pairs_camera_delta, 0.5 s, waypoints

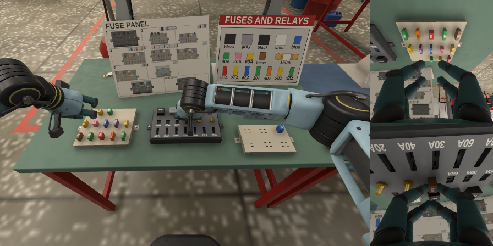R 11 -35 635, -6 15 99, -100 -3 -6, 8, tips 18 -10 130, 19 15 131, -19 4 128, -19 -5 128. L -308 -38 519, 0 15 99, -100 1 0, 23, tips 19 20 131, 19 -19 131, -19 -19 131, -19 20 131. Base. Head 0 52. Camera 542, 0 -62 -78

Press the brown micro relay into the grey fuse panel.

R: position x=+0 y=+3 z=+5 rotation rx=-0.2 ry=+0.1 rz=-0.1 grip=-8 thumb thumb_x=+0 thumb_y=+27 thumb_z=-17 index index_x=+0 index_y=-40 index_z=-29 middle middle_x=+0 middle_y=-30 middle_z=-24 ring ring_x=+0 ring_y=+29 ring_z=-22 | L: position x=+0 y=-1 z=+1 rotation rx=-0.1 ry=-0.1 rz=+0.0 grip=+1 thumb thumb_x=+0 thumb_y=+0 thumb_z=+0 index index_x=+0 index_y=+0 index_z=+0 middle middle_x=+0 middle_y=+0 middle_z=+0 ring ring_x=+0 ring_y=+0 ring_z=+0 | base forward=+0 left=+0 turn_left=+0.0
